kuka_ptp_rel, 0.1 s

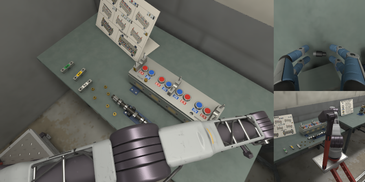R joints 37 64 52 0 65 165, 858 -452 926, 0 0 -100, -93 37 0, 55, tips 19 -35 147, 18 35 147, -18 36 147, -18 -36 147. Torso joints 470. Base. Camera 558 -249 1639, 32 28 -91, 65 -76 -1

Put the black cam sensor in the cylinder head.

PTP_REL {A1 -0.07, A2 0.28, A3 0.24, A4 -0.01, A5 -0.52, A6 0.07}
GRIP(55.0)
